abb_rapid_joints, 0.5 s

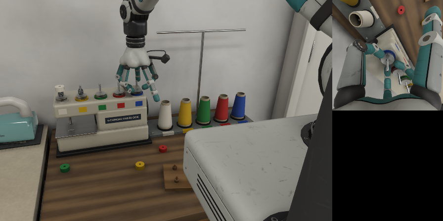R joints -17 49 76 0 55 -78, 680 195 189, 0 0 -100, -9 100 0, 34, tips 0 -25 133, 104 -34 137, 15 20 133, -15 20 133, -99 -32 140. Torso joints 748. Base. Camera -156 340 524, 86 -26 -44, -28 -96 2
MoveAbsJ [-17.4,48.7,75.7,0.1,55.3,-78.0], vmax, fine, tool0;
g_MoveTo 33.6;
Set_thumb [0.0,-24.9,132.5];
Set_index [104.1,-34.0,136.7];
Set_middle [14.5,19.9,132.5];
Set_ring [-14.7,20.1,132.5];
Set_little [-99.1,-32.4,139.8];
Set_torso [748.3];
Set_base [0.0,0.0,0.0];

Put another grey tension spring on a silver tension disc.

MoveAbsJ [-17.9,42.1,80.3,0.0,57.4,-72.8], vmax, fine, tool0;
g_MoveTo 26.4;
Set_thumb [0.0,-20.7,132.5];
Set_index [112.4,-36.4,129.3];
Set_middle [12.4,17.0,132.6];
Set_ring [-12.2,16.8,132.6];
Set_little [-112.1,-36.3,129.4];
Set_base [0.1,0.0,0.0];
